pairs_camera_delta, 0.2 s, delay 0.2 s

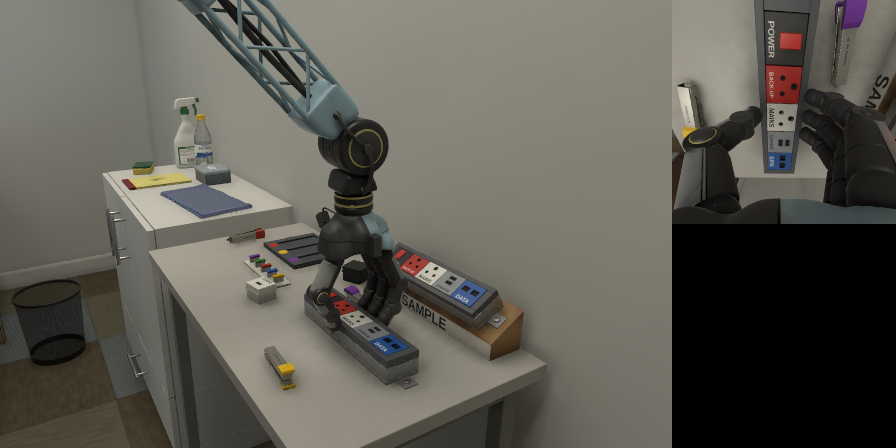R 33 144 860, 3 94 33, 86 -19 47, 52, tips 0 -41 175, 30 34 178, 0 34 178, -30 34 177. Camera 459, -1 -95 -32

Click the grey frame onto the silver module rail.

position x=-1 y=+16 z=+5 rotation rx=-0.1 ry=+0.0 rz=+0.1 grip=-15 thumb thumb_x=+0 thumb_y=+34 thumb_z=-10 index index_x=+0 index_y=-18 index_z=-4 middle middle_x=+0 middle_y=-18 middle_z=-5 ring ring_x=+0 ring_y=-17 ring_z=-4
